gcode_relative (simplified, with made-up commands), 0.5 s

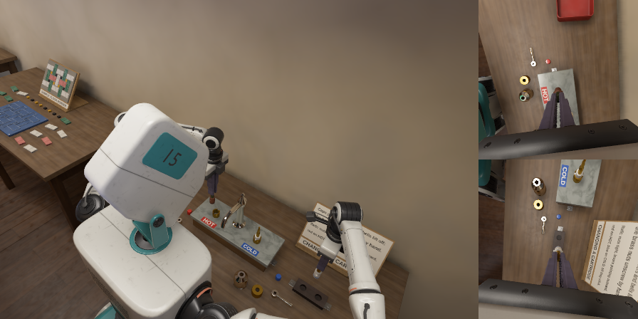R 437 -348 1046, 0 0 -100, 100 7 0, 7. L 444 137 1034, 0 0 -100, 100 7 0, 7. Base. Camera -149 -398 1886, 62 44 -65, 63 -77 7

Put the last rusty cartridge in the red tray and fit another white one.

T1 G91 G1 X-12.5 Y107.5 Z47.3 A0.0 B0.0 C0.0 S0.0
T2 G91 G1 X19.9 Y81.2 Z3.6 A0.0 B0.0 C0.0 S0.0
